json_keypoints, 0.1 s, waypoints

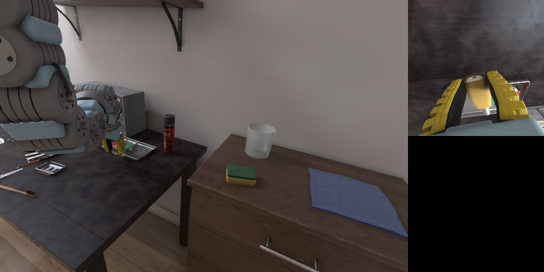R 89 403 61, 0 21 -98, -96 29 6, 37. Base. Camera 364 -373 514, 12 90 -42, 99 -10 8
{"arm": {"points": [88.9, 377.8, 178.3, 116.1, 394.8, 59.2, 61.1, 411.4, 62.9]}, "base": [0.0, 0.0, 0.000]}

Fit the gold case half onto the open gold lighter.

{"arm": {"points": [47.5, 357.9, 164.8, 72.3, 360.8, 44.7, 21.8, 370.6, 45.5]}, "base": [0.6, 0.0, 0.000]}
